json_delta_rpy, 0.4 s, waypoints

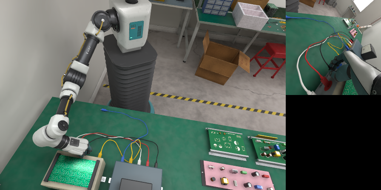R 497 -469 73, 9 -8 -99, 32 95 -5, 7, tips 17 39 124, 25 62 127, 6 61 126, -10 43 56, -22 42 51. Base. Camera 822 -353 870, -53 32 -78, 43 90 8

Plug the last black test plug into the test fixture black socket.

{"arm": {"position": {"x": -1.8, "y": 0.0, "z": 0.8}, "rotation": {"roll": -0.2, "pitch": 0.0, "yaw": -0.9}, "grip": 0.00, "thumb": {"thumb_x": -1.0, "thumb_y": 7.1, "thumb_z": -2.8}, "index": {"index_x": -3.2, "index_y": -11.2, "index_z": -3.1}, "middle": {"middle_x": -0.5, "middle_y": -6.6, "middle_z": -3.1}, "ring": {"ring_x": -0.1, "ring_y": -0.6, "ring_z": 0.6}, "little": {"little_x": 0.3, "little_y": 0.0, "little_z": 0.0}}, "base": {"forward": -0.1, "left": 0.6, "turn_left": 0.0}}
